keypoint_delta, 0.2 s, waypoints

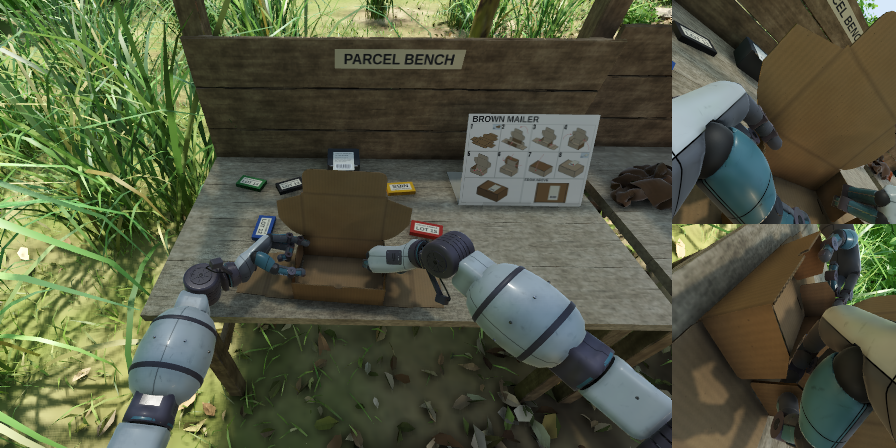R 131 721 556, 6 79 61, -100 2 7, 0, tips 24 45 132, 28 67 136, 9 56 79. L -95 684 546, 98 19 -5, -5 0 -100, 52, tips 21 -9 153, 21 -108 155, 9 -54 93. Base. Head 0 46. Camera 766, 0 72 70, 100 0 0

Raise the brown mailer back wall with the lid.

R499502502505499499496499500t501495501i500506500m500500502 L501515497499496496500496505t484504497i497498499m500500500 E499500
